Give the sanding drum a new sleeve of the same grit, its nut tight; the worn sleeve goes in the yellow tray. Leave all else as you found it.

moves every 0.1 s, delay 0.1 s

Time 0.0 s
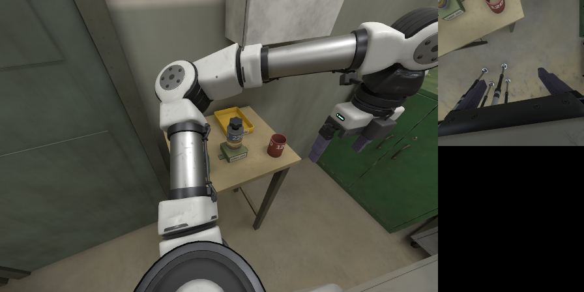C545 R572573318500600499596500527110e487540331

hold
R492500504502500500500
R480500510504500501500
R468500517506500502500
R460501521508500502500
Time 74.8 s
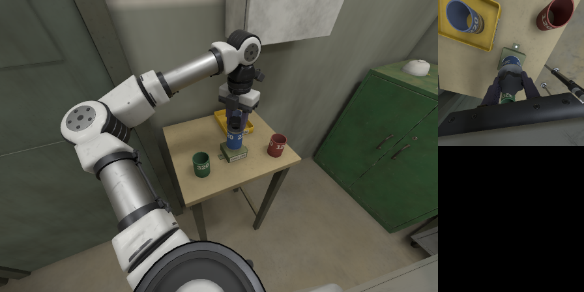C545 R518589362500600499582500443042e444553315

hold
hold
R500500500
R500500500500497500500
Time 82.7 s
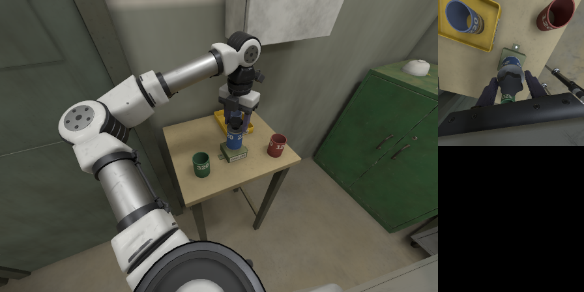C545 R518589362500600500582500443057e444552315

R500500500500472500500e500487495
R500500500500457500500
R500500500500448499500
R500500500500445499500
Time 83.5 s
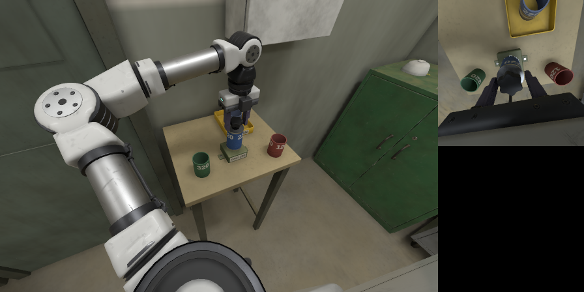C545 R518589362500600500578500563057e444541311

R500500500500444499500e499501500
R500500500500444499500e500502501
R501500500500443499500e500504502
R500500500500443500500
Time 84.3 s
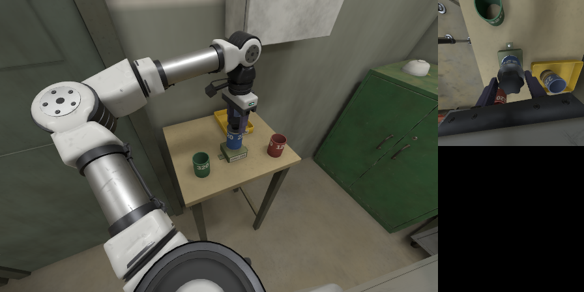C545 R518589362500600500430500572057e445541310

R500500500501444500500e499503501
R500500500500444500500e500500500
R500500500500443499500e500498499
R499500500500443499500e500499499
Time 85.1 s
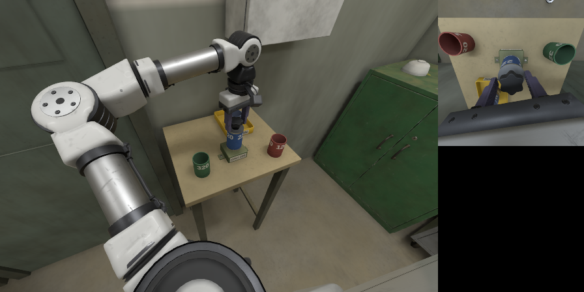C545 R518589362500600500434500425057e444541310

R500500500500450500500
R500500500500464500500
R500500500500482500500
hold
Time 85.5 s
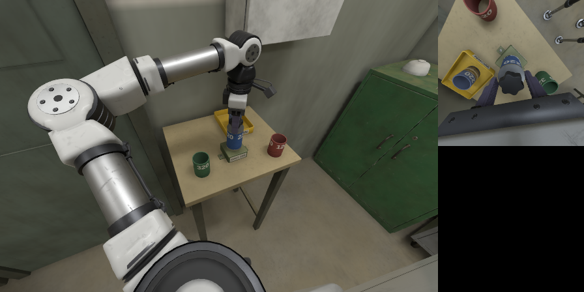C545 R518589362499600500491500400057e445539310

hold
R500500500500501500460
R500500499501501500460
R500500500500500500460
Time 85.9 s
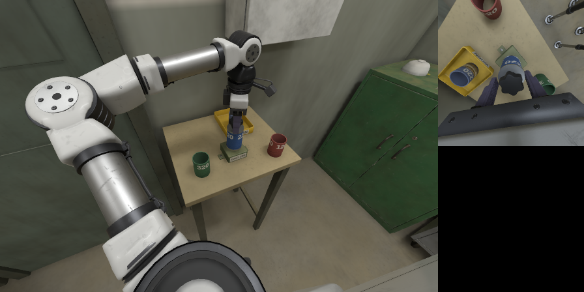C545 R518589362500600500492500400054e445539309

R500500500500500500460
R500499500500500500490
R500499500500500500490
R500499500500510500490
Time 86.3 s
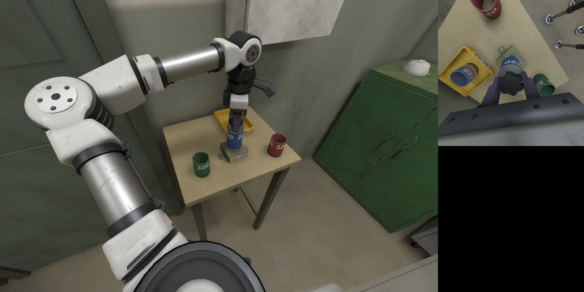C545 R518589362500600500492500400042e445539309

R500499500500527500500
R500499500500543500500e497518508
R500500500500552500500
R500500501500555501500
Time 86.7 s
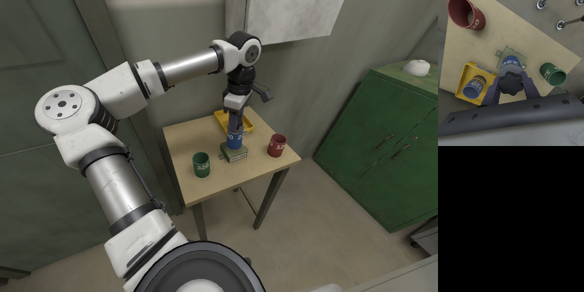C545 R518589362500600500441500419042e444545312

R500500501500556501500
R500500501500557501500e501511505
R500500501500557501500e502502502
R500500501500557501500
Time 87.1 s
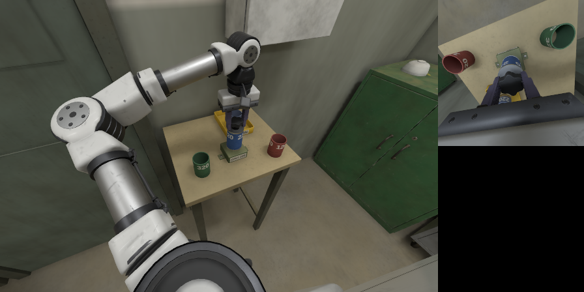C545 R518589362501600500401501489042e443550314

R500500501500557502500e502498501
R501500501500557502500e502497501
R501500501500556502500e502497501
R501500501501557502500e502496500
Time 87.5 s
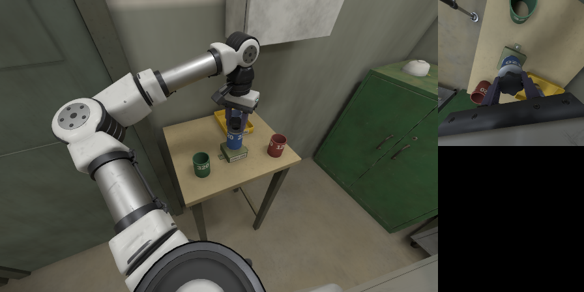C545 R518590362501600499425501566042e443551314

R501500501501557502500
R501500501501557501500e502494499
R502500501501557501500
R502500501501557501500e501500501
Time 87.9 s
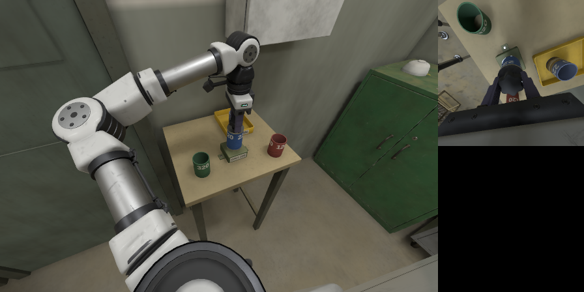C545 R517589362500600499498501600042e444550314

R502500500501557501500e501497500
R502500500501557501500
R502500500501557501500e500495498
R502500500501557500500
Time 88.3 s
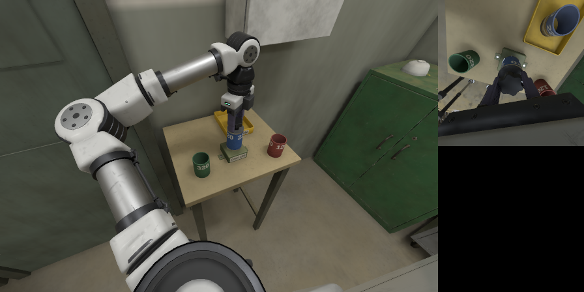C545 R518589362500600499573501569042e444550314

R502500500501557500500e500500500
R501500499501557500500e500497499
R501500499501557500500
R501500499501554501500e500496498
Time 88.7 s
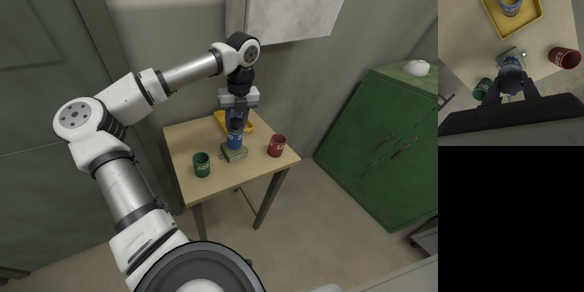C545 R518590362500600499600500493042e444551314

R501500499501550501500e500496498
R501500499501537501500
R500500499500518501500
hold
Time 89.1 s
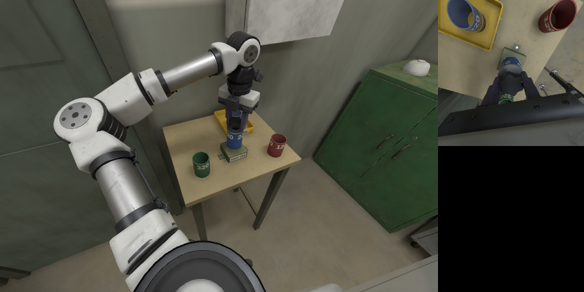C545 R518589362500600500583499444042e444551314

hold
R500500499501500500515
hold
R500500499500500501500
hold
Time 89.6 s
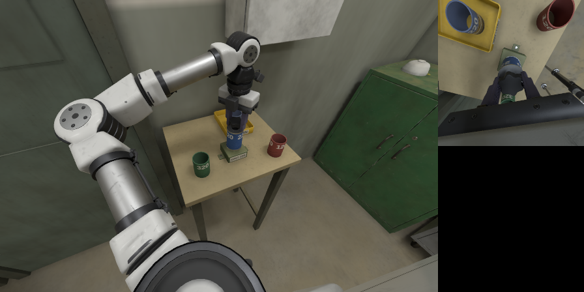C545 R518589362501600500582499443042e444551314

hold
hold
R500500501500496500500
R500500500500481500500
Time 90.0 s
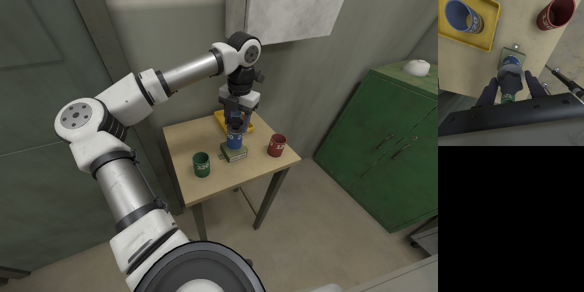C545 R518589362500600500582500443057e444550314

R500500500500464500500
R500500500500452500500
R500500500501446499500
R500500500501444499500e501478490
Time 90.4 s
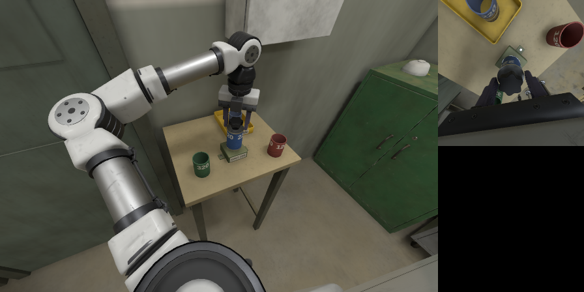C545 R518589362500600500600500495057e444545312

R500500500500444499500e501488495
R500499500500443499500e501496499
R500500500500443499500e501497499
R500500500500443500500e500500500
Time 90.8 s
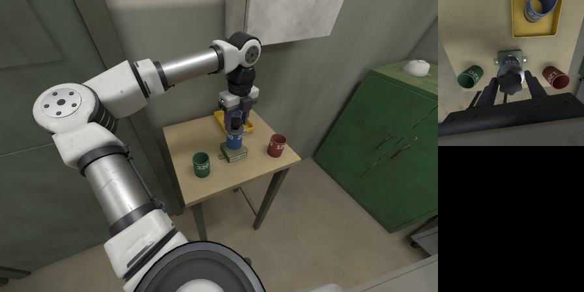C545 R518590362500600500571500570057e444541310

R500500500500444500500e500500500
R500500500500444499500e499503501
R499500500501443499500
R500500500501443500500e500501500
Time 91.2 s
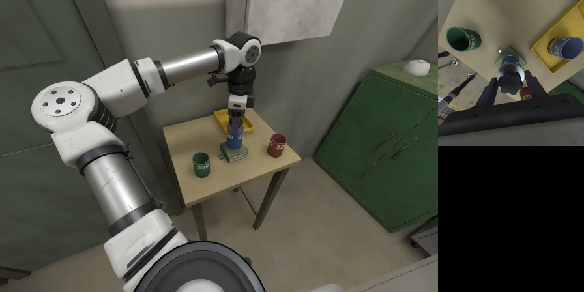C545 R518589362500600500496500600057e444541310

R500500500500443500500
R501500500500444499500e499505502
R500499500500444499500e499501500
R500500500500444499500e499505502
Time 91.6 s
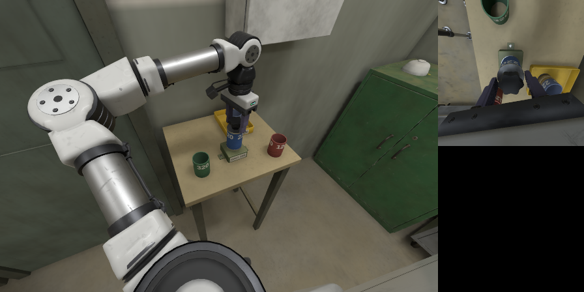C545 R518589362500600500424500565057e444541310

R499500500500443500500e500499500
R500500500500443500500e500500500
R500500500500443500500e501497499
R500500500501443500500e500502501
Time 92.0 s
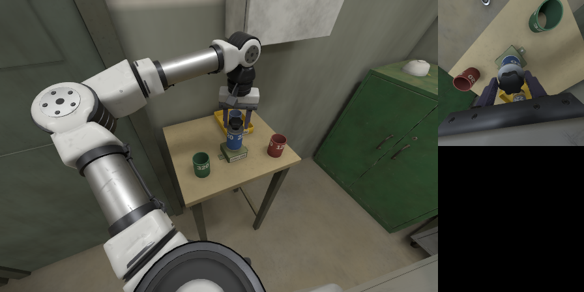C545 R518589362500600500401500487057e444541310

R500500500501443500500e499501500
R501500500500444499500e501497499
R500500500500444499500e501499500
R500500500500448500500
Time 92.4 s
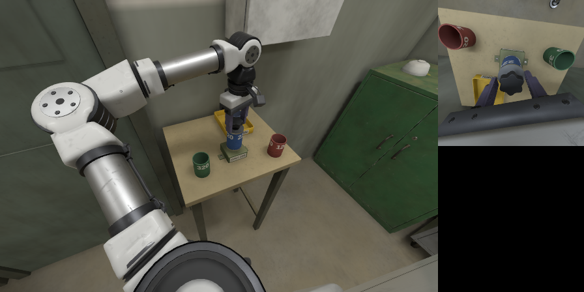C545 R518589362500600500443500418057e444541310

R500500500500455500500
R500499500500473500500e501493497
R500500500500490500500
hold
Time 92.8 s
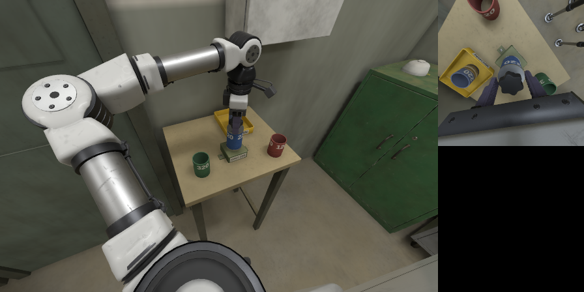C545 R518589362500600500492500400057e445538309

R500500500500500500460
R500500500500500500460
R500500500500500500460
hold
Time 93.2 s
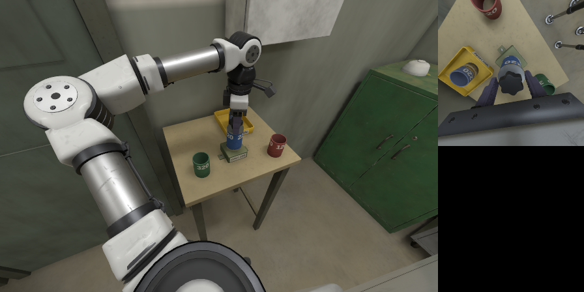C545 R518589362500600500493500400046e445538309

R500500500500501500460
R500500500500500500490
R500500500500503500490
R500500500500518500490
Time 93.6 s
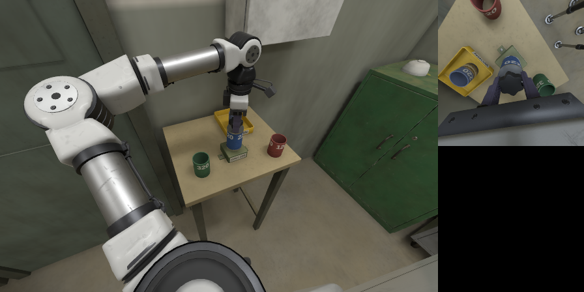C545 R518589362500600500491500400042e445538309

R500500500500535500500
R500500500500547500500
R500500501500553500500
R500500501500555500500
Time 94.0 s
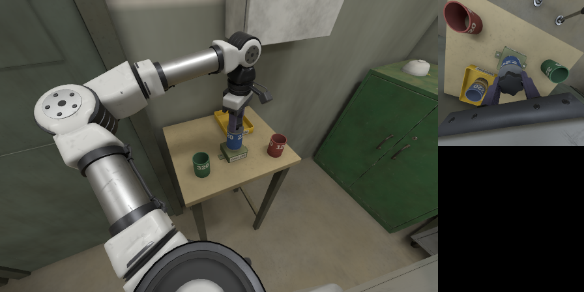C545 R518589362500600500434500425042e444544312

R500500501500555501500e500520509
R500500501500555501500e500514506
R500500501500555501500e501503502
R500500501500555501500
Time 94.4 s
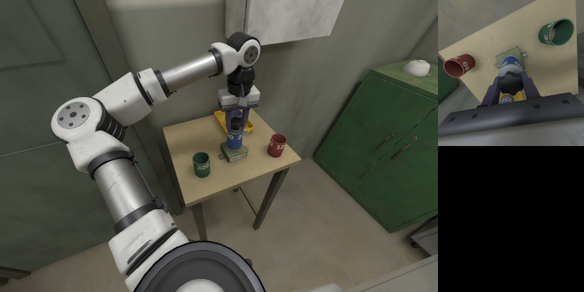C545 R518589362501600500400501496042e443550314

R501500501500555501500e502498501
R501500501500556501500e502495500
R501500501500556502500
R501500501501555502500e503497501
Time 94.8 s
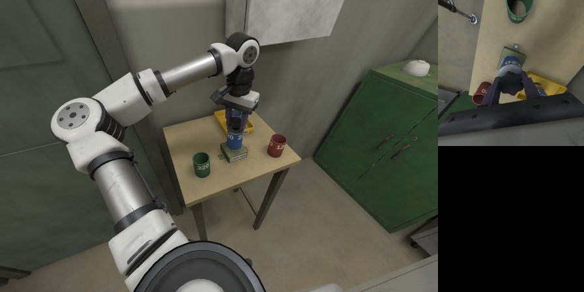C545 R518590362501600499428501570042e443551314

R501500501501555501500e502497500
R501500501501556501500e502494499
R502500501501556501500e502496500
R502500501501555501500
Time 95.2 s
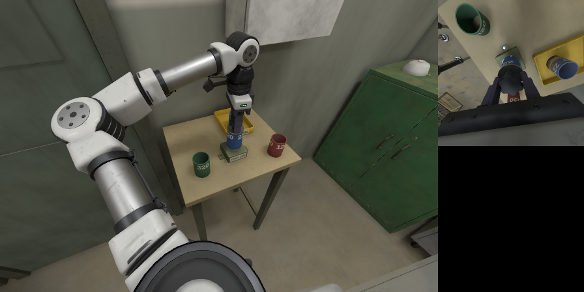C545 R517589362501600499501501600042e444549314

R502500500501555501500e501498500
R502500500501556501500e501497500
R502500500501555501500e501500501
R502500500501551501500e500497499
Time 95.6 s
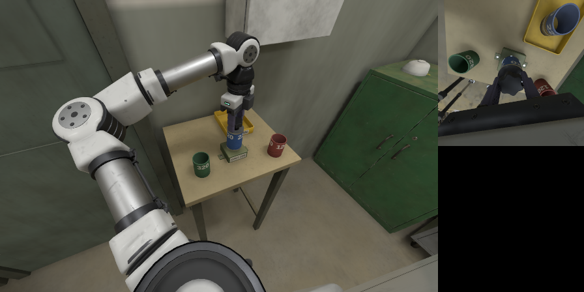C545 R517590362500600499573501569042e444550314

R502501500501546501500
R501501500501539500500
R501501499501533500500e500497499
R501501499501527500500e500488495
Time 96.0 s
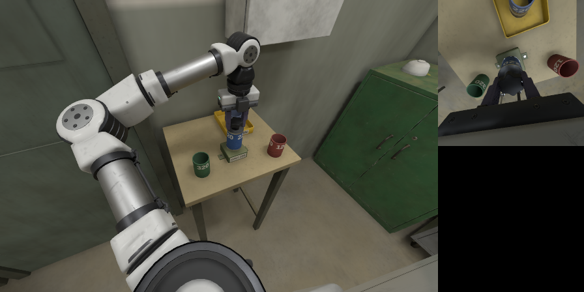C545 R518590362500600499598500518042e444551314

R501501499501522500500
R501501499500514500500
R501500499500508500500
hold
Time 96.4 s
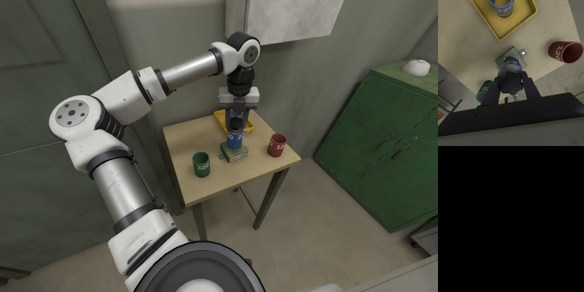C545 R518590362500600500600500501042e444549313

hold
R501500500500505500534
hold
R501500500500504500500
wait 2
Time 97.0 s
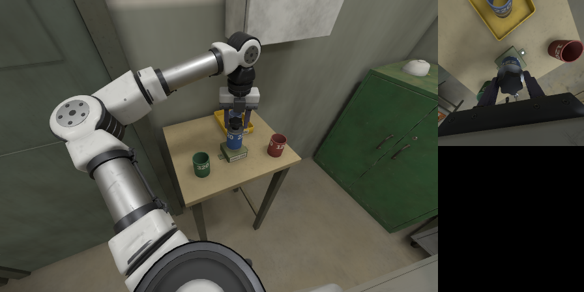C545 R518590362500600500600500499066e444549314

hold
R499493500
R500480500
R500466497
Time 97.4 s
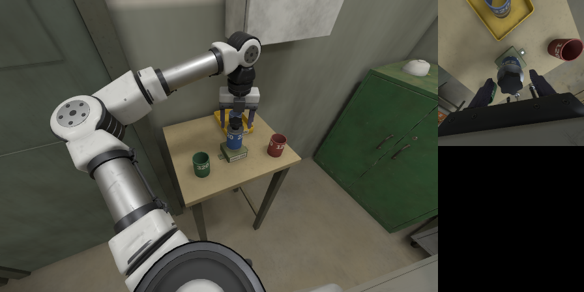C545 R518587362500600500600500497076e444547313

R500457493
R497458484
R495467470
R493477459
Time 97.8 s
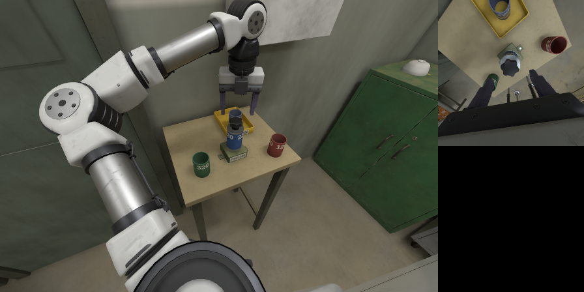C545 R517571357500600500600500497076e444540309

R492485454e483490477
R493490457e484492478
R494493464e488494482
R496496476
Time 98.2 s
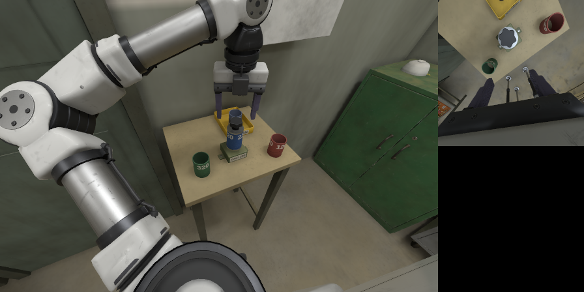C545 R514564339500600501600500497076e438536300

hold
R500500498
R500500500
hold
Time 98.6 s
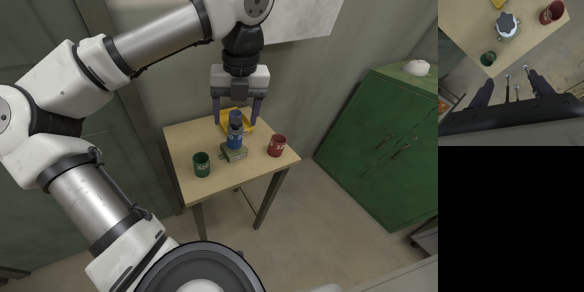C545 R514564335500600500600500497076e437536299

hold
hold
hold
hold
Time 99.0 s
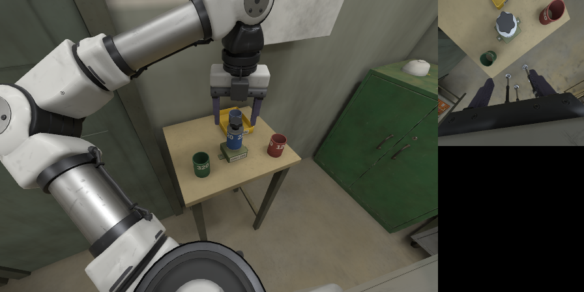C545 R514563334500600500600500497076e437536299

hold
hold
hold
hold
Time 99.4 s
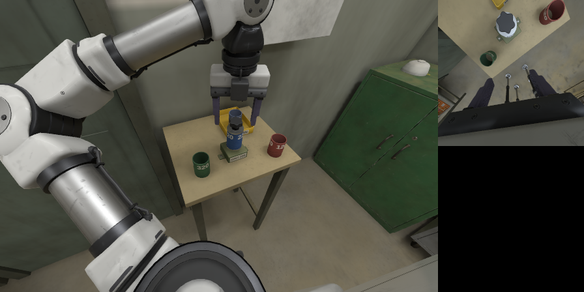C545 R514563335500600500600500497076e437536299

done
